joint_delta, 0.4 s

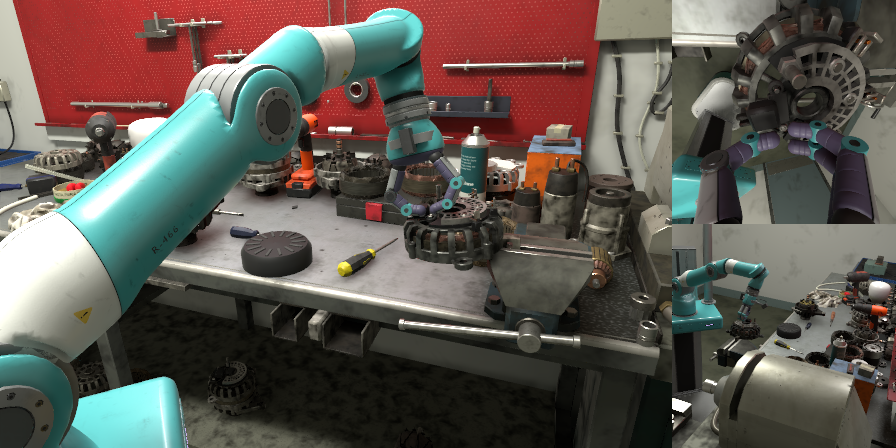R joints -30 54 32 -62 123 26, 526 185 179, 7 -33 -94, 75 -61 27, 7, tips 0 -11 108, 10 10 109, -10 10 109. Torso joints 587. Camera 202 -319 409, 33 87 -37, 93 -37 -5

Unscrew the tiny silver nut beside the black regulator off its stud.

R500497514510483513501i500499500
